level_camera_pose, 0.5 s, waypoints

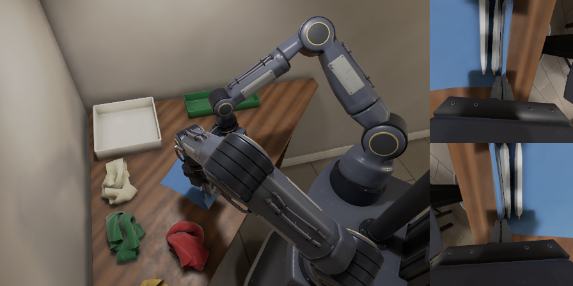R 96 837 612, 23 96 -14, -83 27 48, 2. L 16 839 473, 24 96 -13, 83 -27 -48, 2. Base. Camera 889, 3 78 62, 100 -4 0
R524709403523596486417527548002 L504710368524596487583473452002 B500500500

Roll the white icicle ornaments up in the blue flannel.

R520711405529594483419534547005 L500711370530594483581465453004
